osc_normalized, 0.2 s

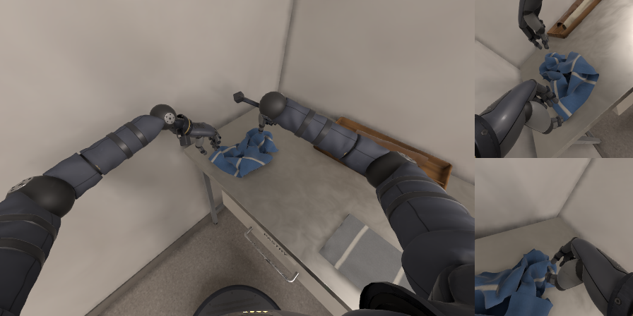R 658 -187 989, 17 9 -98, 86 -50 10, 10, tips 15 29 124, 15 64 125, 6 43 74, -10 40 66, -21 39 59. L 625 20 931, 3 -7 -100, -40 91 -7, 28, tips 15 -26 124, 21 -68 126, 4 -68 125, -13 -69 122, -28 -71 110. Base. Head -8 49. Camera 128 -11 1439, 65 -10 -75, -15 -99 0

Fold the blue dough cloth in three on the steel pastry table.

[0.034, 0.095, -0.066, 0.057, 0.070, -0.166, 0.78, 0.000, 0.000, 0.000, 0.000, 0.000, 0.000, 0.000, 0.000, 0.000, 0.000, 0.000, 0.000, 0.000, 0.000, 0.000, 0.020, 0.008, -0.062, 0.048, 0.018, -0.038, 0.42, 0.000, 0.000, 0.000, 0.000, 0.000, 0.000, 0.000, 0.000, 0.000, 0.000, 0.000, 0.000, 0.000, 0.000, 0.000, 0.000, 0.000, 0.000, 0.000, 0.000]
